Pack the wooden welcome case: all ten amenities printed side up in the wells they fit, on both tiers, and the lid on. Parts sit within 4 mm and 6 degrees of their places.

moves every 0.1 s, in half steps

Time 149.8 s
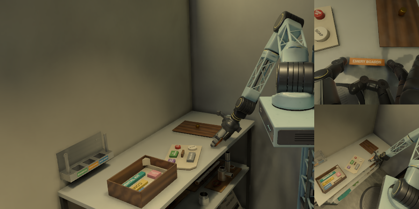C517 R580697693454582533557499582113t500433676i530628654m500570679r470475619e667538678

Rt500507500m500494501
Rt500505500m500496500
hold
Rm500498500
Rm500498500
Rt500502500
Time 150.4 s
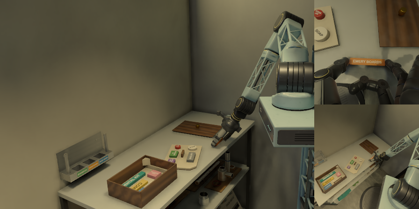C517 R580697693454582533557499582102t500439676i530628654m500565679r470475619e667538678

Rt500503500
Rt500504500m500497499
Rm500497500
hold
R499496499t500502501m500494500
R499480499
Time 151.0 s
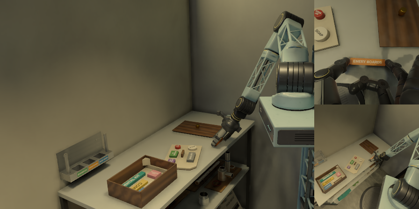C517 R580697693454582533557499582101t500440676i530628654m500564678r470475619e666538678

R497456497500496500500t500500501m500493500
R486430483500484500500
R474414467500472500500
R455420444500458500500
